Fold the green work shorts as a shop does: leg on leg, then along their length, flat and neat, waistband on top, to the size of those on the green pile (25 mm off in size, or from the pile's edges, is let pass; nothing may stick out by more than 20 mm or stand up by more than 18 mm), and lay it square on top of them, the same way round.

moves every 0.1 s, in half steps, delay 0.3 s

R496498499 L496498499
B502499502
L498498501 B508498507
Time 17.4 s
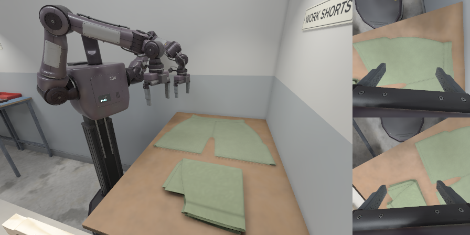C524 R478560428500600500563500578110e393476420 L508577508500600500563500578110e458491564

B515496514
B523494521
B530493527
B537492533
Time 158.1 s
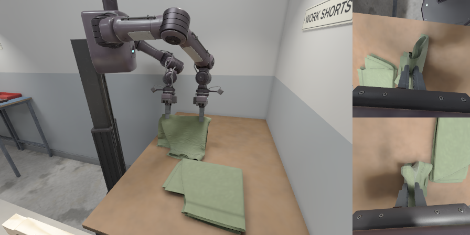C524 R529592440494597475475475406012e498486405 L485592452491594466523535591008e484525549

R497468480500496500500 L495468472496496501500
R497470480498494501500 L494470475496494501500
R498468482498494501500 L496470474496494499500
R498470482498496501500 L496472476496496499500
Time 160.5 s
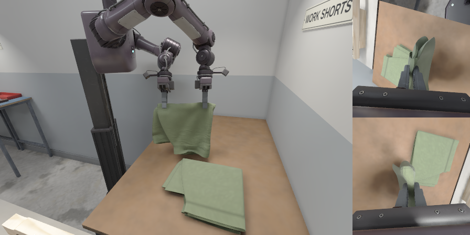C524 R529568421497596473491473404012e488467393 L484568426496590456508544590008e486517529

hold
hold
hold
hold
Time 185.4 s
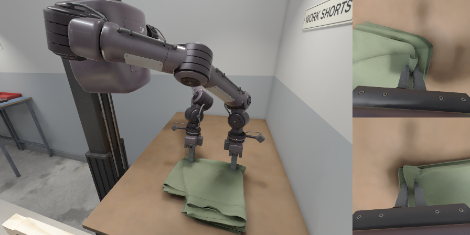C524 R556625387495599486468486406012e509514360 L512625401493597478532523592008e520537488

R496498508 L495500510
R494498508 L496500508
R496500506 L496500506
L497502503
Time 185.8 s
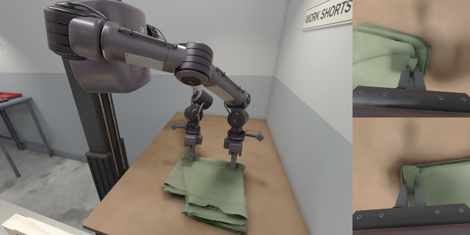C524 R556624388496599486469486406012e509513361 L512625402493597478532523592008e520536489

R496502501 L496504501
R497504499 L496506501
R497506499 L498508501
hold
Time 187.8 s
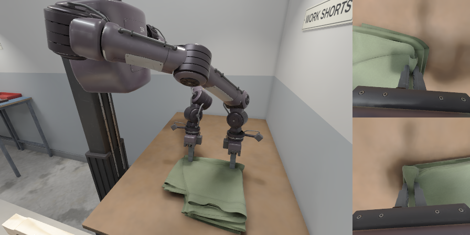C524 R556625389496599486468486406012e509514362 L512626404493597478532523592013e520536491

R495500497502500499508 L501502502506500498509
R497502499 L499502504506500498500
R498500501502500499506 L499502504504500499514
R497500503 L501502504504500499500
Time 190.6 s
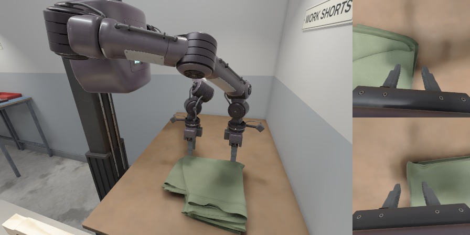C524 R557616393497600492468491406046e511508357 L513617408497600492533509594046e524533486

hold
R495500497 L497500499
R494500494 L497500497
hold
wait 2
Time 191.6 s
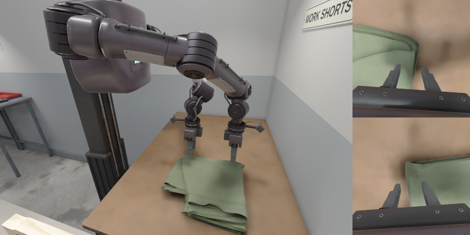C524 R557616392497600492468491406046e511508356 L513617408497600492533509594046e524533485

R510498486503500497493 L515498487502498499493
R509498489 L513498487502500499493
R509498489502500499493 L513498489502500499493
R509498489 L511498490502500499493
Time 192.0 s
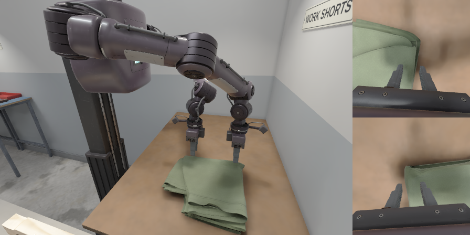C524 R559616390497600493468492406033e511508356 L516617406498600493532508594032e525533483

R508498491502500499493 L511498490502500499493
R504498492 L508498493502500499493
R501498496502500499496 L503500497502500499496
L499498498
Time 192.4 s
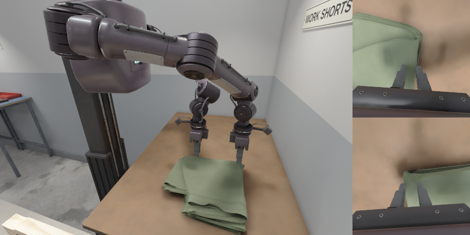C524 R562616388498600494468494405019e511508355 L520617403498600494532506594018e526533479

L497498499
hold
hold
hold
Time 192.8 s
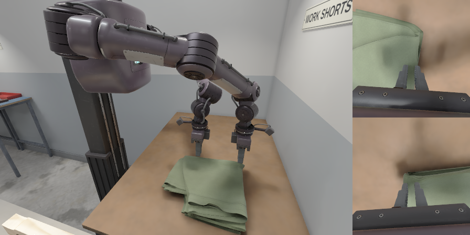C524 R563616388498600495468495405014e511508355 L521617403498600495532505594014e526533478

R494504496502500499500 L499504496502500499500
R492510494504500499500 L497508492504500499500
R491512492504500499500 L497508492504500499500
R494512494504500499500 L497510492503500497500
R495516497 L498518494
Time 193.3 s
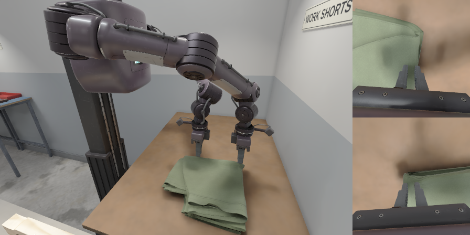C524 R562617387499600496468496405014e511508354 L521617402498600496532504595014e526533477

R496520499 L497524499502500499500
R496522501 L496522501
R496520499 L498520501
R497516499 L498518501e501500497
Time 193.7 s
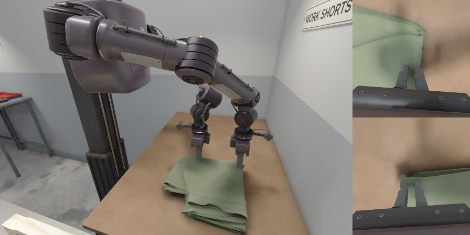C524 R562621386499600498468498405014e510510352 L521621401500600498532502595014e526534474

R497514499 L498516501
R497512497 L498512501
R496510495 L496512501
hold
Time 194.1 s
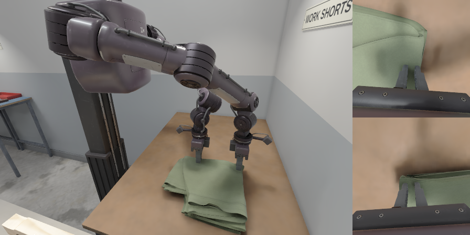C524 R562625387499600498468498405014e509514355 L521625401500600498533502595014e525535473

hold
hold
hold
hold
L497502503
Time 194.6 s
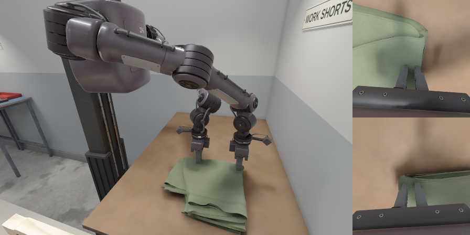C524 R562625387499600499468498405014e509515356 L521626401500600498533502595014e525535473

L497494503499500503500
L496488501
R496506495 L496482501498500501500
R496492495 L496476501496500501500
R494478496 L494474502496500501508
R493474498 L488474508492500503500
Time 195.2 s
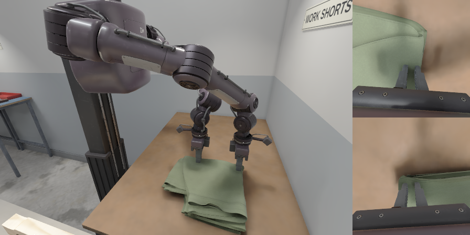C524 R562625387499600499468498405014e509515355 L521624401499600497533503595014e525535474

R492472501 L480474515489500504520
R487476504 L465476533485500505500
R479482507 L453478547483500506532
R471486508 L451478554483500506500
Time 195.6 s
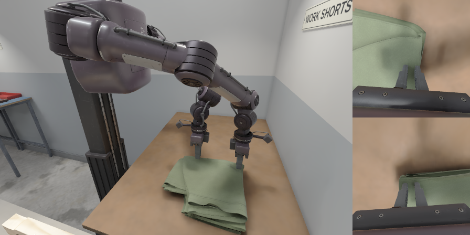C524 R561622387499600498468498405014e510512352 L520619402498600493533507594014e526533478

R463490510 L453478556483500506520
R461498511 L463480553485500505500e463466590
R465502510 L471482552487500504518
R467506509 L478484554487500504500
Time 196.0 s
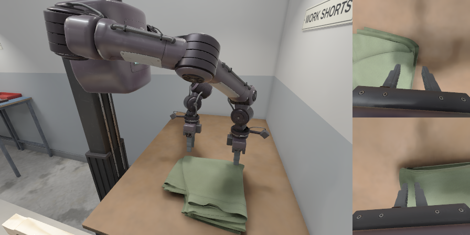C524 R558618388499600498468498405014e510509348 L511614412494598481532520593046e520531497

R471510508 L485486556489500504515
R481512506 L489486556489500504500
R492514501 L491488556489500504511
R496518499 L494488552491500503500
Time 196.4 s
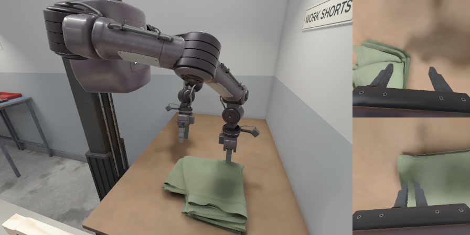C524 R550618391499600498468498405014e510509345 L504610424490595470531531590078e510523517

R497520499 L497490547492500503509
R497522497 L501492542492500503500
R497522497 L501494535492500503500
R499516496 L499496522
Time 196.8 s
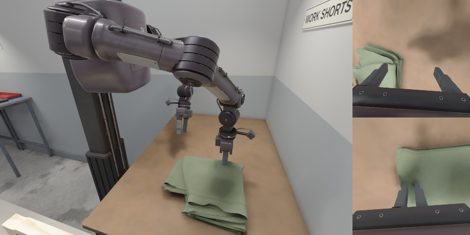C524 R548622392499600498468498405014e509511345 L503607437488592463530539587101e499512530

R496508495
R496494495
R496480495
R495474497
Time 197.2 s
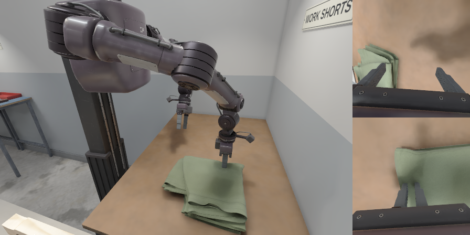C524 R548625392499600498468498405014e509513347 L503605445486590458529544585110e492505535

R492472501
R486476503
R480482504
R473488507
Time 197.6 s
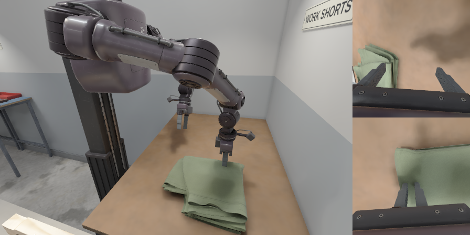C524 R548622391499600498468498405014e509511345 L504606445486590458529544585110e492505535

R467492509
R465496510
R466500511
R468506511
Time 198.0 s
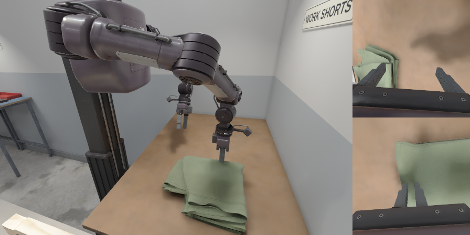C524 R544618393499600498468498405014e509509342 L503606445486590458529544585110e492505535

R471510508
R482512504
R492514501
R496518499
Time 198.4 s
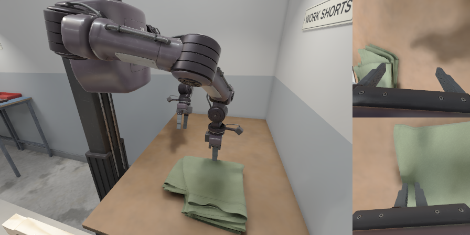C524 R537618396499600498468498405014e509510341 L503606445486590458529544585110e492505535

R497520497
R497522499
R497524499
R497516499
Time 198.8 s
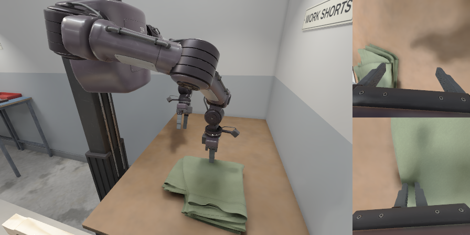C524 R535621396499600498468498405014e508512342 L503606445486590458529544585110e492505535

hold
R500502494
R499496496
R499488496
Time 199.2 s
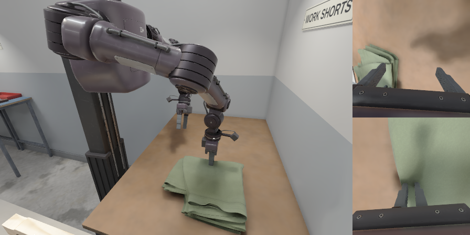C524 R535625397499600498468498405014e508514343 L503605445486590458529544585110e492505535

R499480496
R497474499
R496472499
R497470499
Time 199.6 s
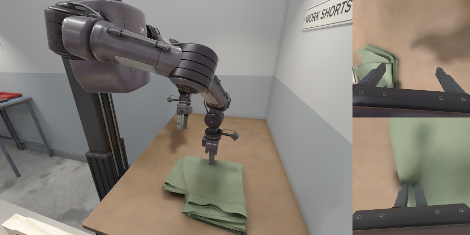C524 R535624396499600498468498405014e508514342 L504606445486590458529544585110e492505535

R499470498
R497482499
R497494499
hold
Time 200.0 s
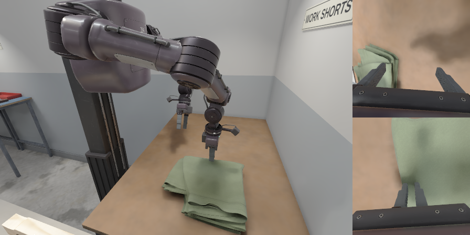C524 R535618396499600498468498405014e508510340 L503606445486590458529544585110e492505535

R497498499
R499498496
R505498484
R511498471
R518498458502500499500e497488480
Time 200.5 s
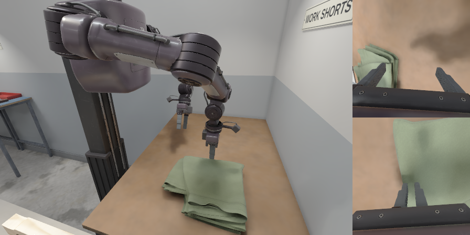C524 R535616396499600498468498405014e508509340 L503606445486590458529544585110e492505535

R522498453
R523496450
R525496447
R525496447501500497500
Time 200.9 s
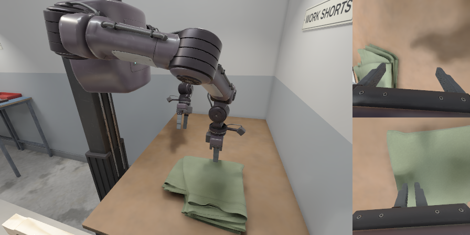C524 R538616389499600499468498405014e508507336 L503606445486590458529544585110e492505535

R522496453
R518496458
R516498465
R508498480
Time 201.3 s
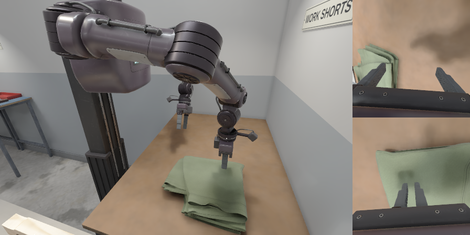C524 R544615378500600499468499405014e506505330 L503606445486590458529544585110e492505535

hold
hold
hold
hold
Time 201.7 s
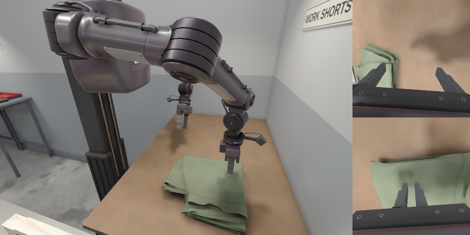C524 R547615372500600499468499405014e505504327 L503606445486590458529544585110e492505535

R499498485
R501498470
R499498460
R500498456
R499498454
R499498454
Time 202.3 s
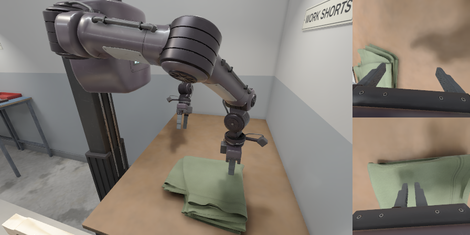C524 R548615370500600499468499405014e504504325 L503606445486590458529544585110e492505535

R501498460
R502498468
R500498481
hold
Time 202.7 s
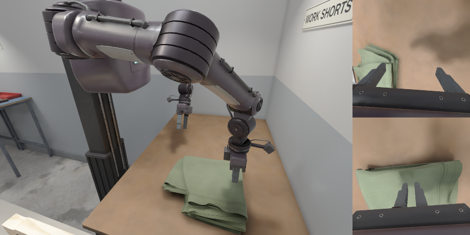C524 R548615360500600499468499405014e502503320 L503606445486590458529544585110e492505535

hold
hold
hold
R495498485
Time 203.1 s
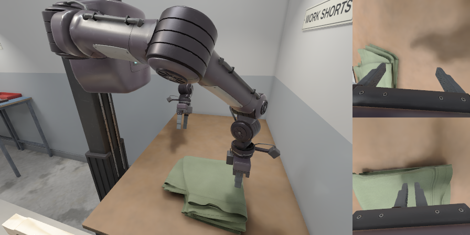C524 R549615355500600499468499405014e500502318 L503606445486590458529544585110e492505535

R492498471
R490500463
R489500460e490492484
R490500457
R491502461
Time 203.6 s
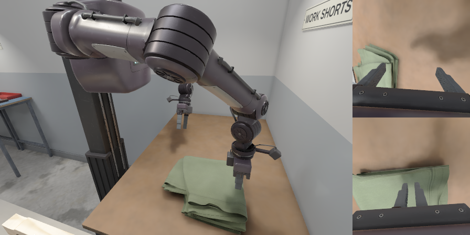C524 R548614353500600499468499405014e499502316 L503606445486590458529544585110e492505535

R490502463
R490502465
R492504469
R494506475
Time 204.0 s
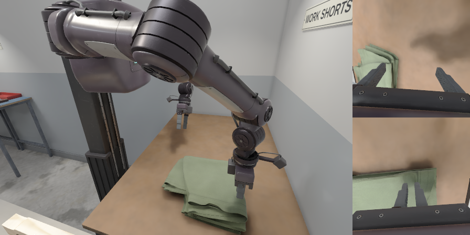C524 R547615344500600499468500405014e496500312 L503606445486590458529544585110e492505535

R494512481
R496518487
R497522491
R496524495
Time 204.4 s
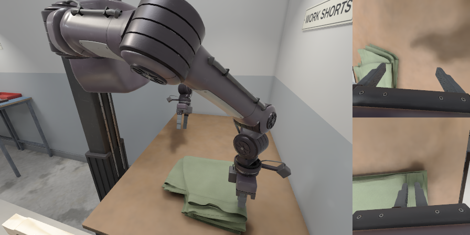C524 R545616337500600499468499405014e494500308 L503606445486590458529544585110e492505535

R497524499
R498522501
R497518499
R497516499
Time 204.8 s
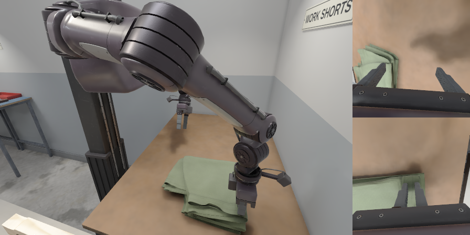C524 R545621335500600500468500405014e494503309 L503606445486590458529544585110e492505535

R496516501
R497514499
R496512499
hold
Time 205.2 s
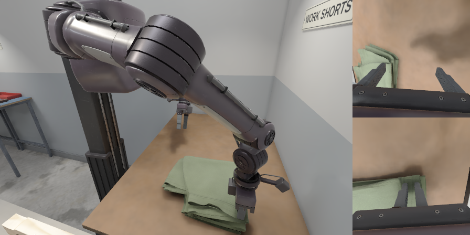C524 R545626335500600499468500405014e494506311 L503606445486590458529544585110e492505535

R496512499501500502500
R496508499
R496496499
R496480499
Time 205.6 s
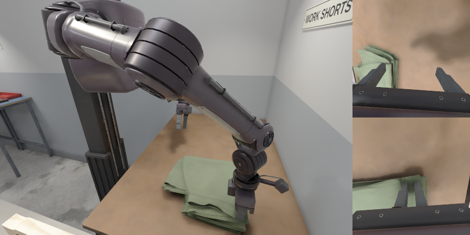C524 R545626335501600500468500405014e494507311 L503606445486590458529544585110e492505535

R494472502
R493470504
R480472511
R470476518e494482489
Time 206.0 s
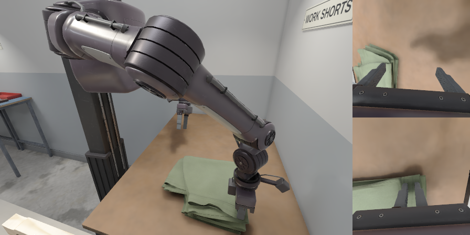C524 R545624335500600500468500405014e494506310 L504606445486590458529544585110e492505535

R460484526e495486491
R454490532
R450498534
R449506530
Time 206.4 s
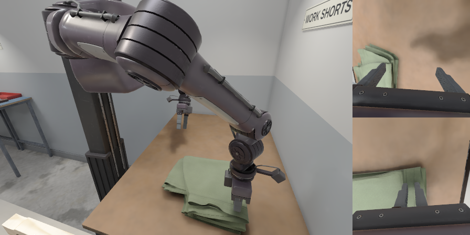C524 R541619338500600500468500405014e492501307 L503606445486590458529544585110e492505535

R456512525
R464514518
R476512504
R486510490
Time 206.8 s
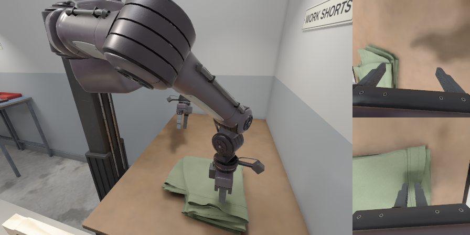C524 R531618345500600500468500405014e490501305 L503606445486590458529544585110e492505535

R490512482
R490514478e484518489
R490516478e481522487
R491518480e490516495
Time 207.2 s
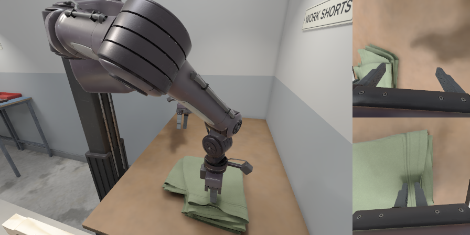C524 R526621346500600500468500405014e489503304 L503606445486590458529544585110e492505535

R494518489e498510501
R496514495e501508504
R497510497e504506505
R497512497
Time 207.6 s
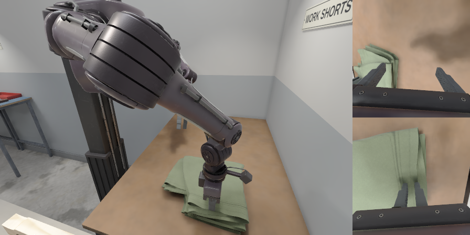C524 R524625342500600500468500405014e485506301 L503605445486590458529544585110e492505535

R497512497
R497510497
R497498497
R495484497
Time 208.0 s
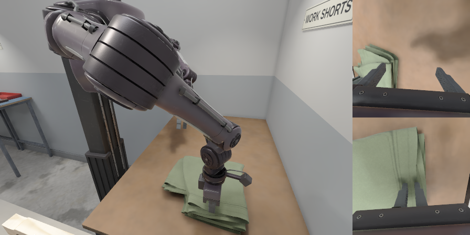C524 R524626342500600500468500405014e485507301 L503606445486590458529544585110e492505535

R495476497
R493472498
R484472501
R475476506
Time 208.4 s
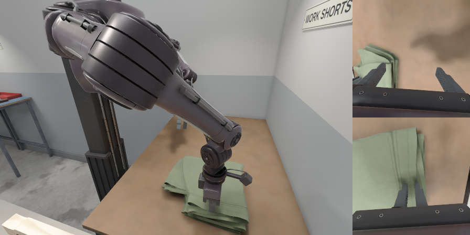C524 R524625341500600500468500405014e485506301 L504606445486590458529544585110e492505535

R466482507
R461488509
R459496510
R458504508
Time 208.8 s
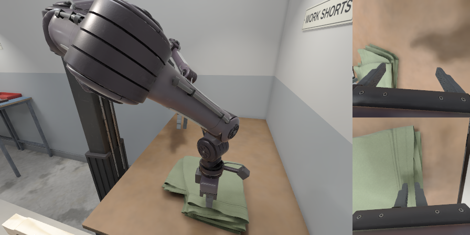C524 R521619342500600500468500405014e482503298 L503605445486590458529544585110e492505535

R465510508
R472512505
R484514501
R494516500
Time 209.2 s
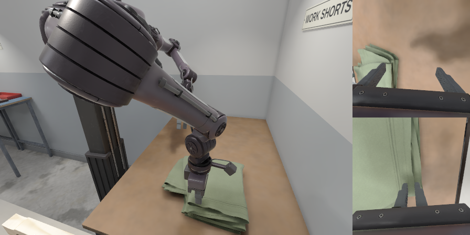C524 R512618344500600500468500405014e479503296 L503606445486590458529544585110e492505535

R498520501
R498524501
R496526501e511508509
R498524501
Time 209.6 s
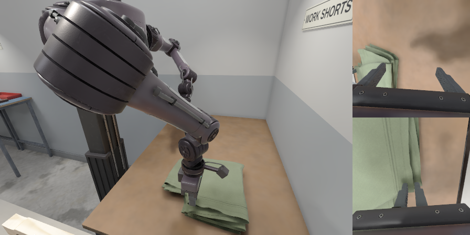C524 R509621344500600500468500405014e478505295 L503606445486590458529544585110e492505535

R497514499
R497512499
hold
hold
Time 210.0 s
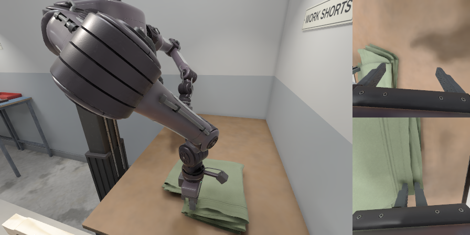C524 R509626345500600500468500405014e480507297 L503605445486590458529544585110e492505535

R496504499
R496496499
R497486499
R497476499
